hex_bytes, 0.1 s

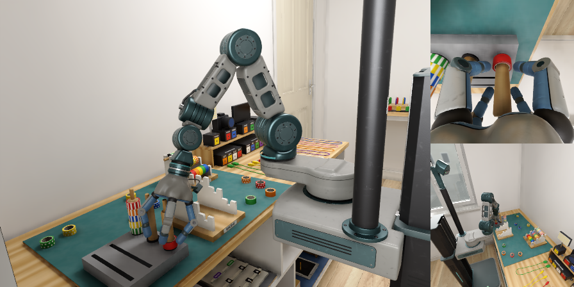R -165 421 691, -28 88 -37, 18 -33 -93, 64, tips 0 -44 157, 43 0 157, 0 39 156, -39 0 156. Base. Camera 1294, -2 26 97, 100 7 0

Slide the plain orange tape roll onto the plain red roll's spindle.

7DE8227A580080080096E800800800800800800800800800800800800800800800
